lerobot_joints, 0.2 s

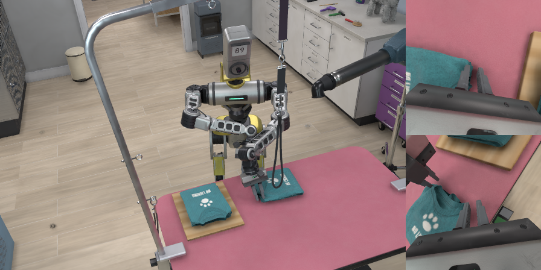R joints 98 4 -106 97 -123 86 130, 495 29 931, 64 -13 -75, -44 -87 -23, 15. L joints 91 0 -94 40 71 -83 -125, 646 84 931, 31 24 -92, 27 -95 -16, 18. Torso joints 375. Base. Camera 1960 -12 2189, -82 -8 -57, -4 100 -8
{"right_j1.pos": 98.2, "right_j2.pos": 3.6, "right_j3.pos": -105.8, "right_j4.pos": 96.6, "right_j5.pos": -123.4, "right_j6.pos": 85.8, "right_j7.pos": 129.8, "right_grip.pos": 13, "left_j1.pos": 90.9, "left_j2.pos": -0.1, "left_j3.pos": -94.4, "left_j4.pos": 39.6, "left_j5.pos": 71.2, "left_j6.pos": -83.4, "left_j7.pos": -124.6, "left_grip.pos": 16, "t1.pos": 374.7, "forward.pos": 0.0, "left.pos": 0.0, "turn_left.pos": 0.0}

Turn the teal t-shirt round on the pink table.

{"right_j1.pos": 98.6, "right_j2.pos": 4.0, "right_j3.pos": -105.6, "right_j4.pos": 96.1, "right_j5.pos": -120.9, "right_j6.pos": 86.9, "right_j7.pos": 127.0, "right_grip.pos": 20, "left_j1.pos": 90.6, "left_j2.pos": 0.7, "left_j3.pos": -93.3, "left_j4.pos": 41.8, "left_j5.pos": 71.0, "left_j6.pos": -81.4, "left_j7.pos": -122.3, "left_grip.pos": 21, "t1.pos": 374.6, "forward.pos": 0.0, "left.pos": 0.0, "turn_left.pos": 0.0}
